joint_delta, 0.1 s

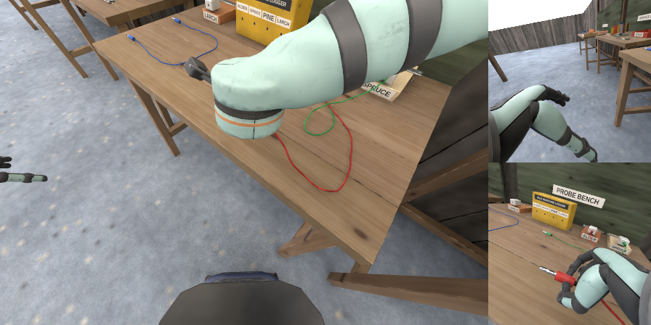R joints 142 44 -105 119 -141 96 -47, 548 -13 96, 38 33 -86, 72 -69 6, 3, tips 14 27 90, 17 49 92, 6 36 54. L joints -65 86 74 144 62 -75 157, 427 431 51, 54 -21 -81, -39 -92 -3, 81, tips 13 10 103, 18 -89 104, 3 -89 105. Torso joints 100. Base. Camera 248 -1 357, 52 -3 -85, -3 -100 1

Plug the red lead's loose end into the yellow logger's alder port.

R509506505497512501487497t501509496i500491495m500500499 L500500500500501500500500
